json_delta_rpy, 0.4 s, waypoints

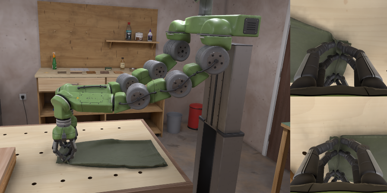R 663 -51 921, 1 0 -100, -100 -2 -1, 4, tips 18 -8 145, 18 12 146, -18 5 146, -18 -10 145. L 670 79 920, 1 0 -100, 100 2 1, 0, tips 18 2 145, 18 -14 146, -18 -4 145, -18 12 144. Base. Camera 609 1152 1478, -25 -93 -25, -97 25 5

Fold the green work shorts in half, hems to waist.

{"right": {"position": {"x": -2.6, "y": -0.9, "z": 9.9}, "rotation": {"roll": -0.1, "pitch": -0.3, "yaw": 0.0}, "grip": 0.00, "thumb": {"thumb_x": 0.0, "thumb_y": 31.3, "thumb_z": -21.7}, "index": {"index_x": 0.0, "index_y": -44.8, "index_z": -34.2}, "middle": {"middle_x": 0.0, "middle_y": -44.7, "middle_z": -37.7}, "ring": {"ring_x": 0.0, "ring_y": 43.8, "ring_z": -33.7}}, "left": {"position": {"x": -1.4, "y": 0.9, "z": 10.7}, "rotation": {"roll": 0.2, "pitch": -0.6, "yaw": 0.0}, "thumb": {"thumb_x": 0.1, "thumb_y": -30.8, "thumb_z": -23.2}, "index": {"index_x": 0.0, "index_y": 45.7, "index_z": -33.5}, "middle": {"middle_x": 0.0, "middle_y": 41.7, "middle_z": -35.3}, "ring": {"ring_x": 0.0, "ring_y": -41.9, "ring_z": -30.3}}}
